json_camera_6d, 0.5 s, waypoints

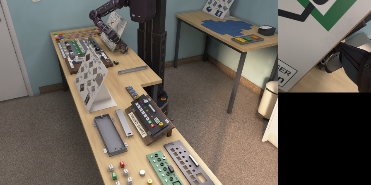R -143 -372 2252, 0 83 56, 92 -22 32, 22, tips 12 21 104, 20 55 106, 4 56 105, -8 34 51, -17 33 47. Base. Camera 1707, 0 -83 -55
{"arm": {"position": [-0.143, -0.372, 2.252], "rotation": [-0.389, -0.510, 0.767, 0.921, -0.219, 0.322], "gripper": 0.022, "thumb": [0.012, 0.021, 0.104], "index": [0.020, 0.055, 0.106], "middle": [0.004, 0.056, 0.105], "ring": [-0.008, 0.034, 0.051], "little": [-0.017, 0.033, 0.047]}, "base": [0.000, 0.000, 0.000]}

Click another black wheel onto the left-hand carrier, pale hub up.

{"arm": {"position": [-0.143, -0.371, 2.252], "rotation": [-0.389, -0.510, 0.767, 0.921, -0.219, 0.322], "gripper": 0.007, "thumb": [0.016, 0.046, 0.096], "index": [0.018, 0.041, 0.101], "middle": [0.004, 0.046, 0.101], "ring": [-0.009, 0.035, 0.048], "little": [-0.018, 0.034, 0.044]}, "base": [0.000, 0.000, 0.000]}
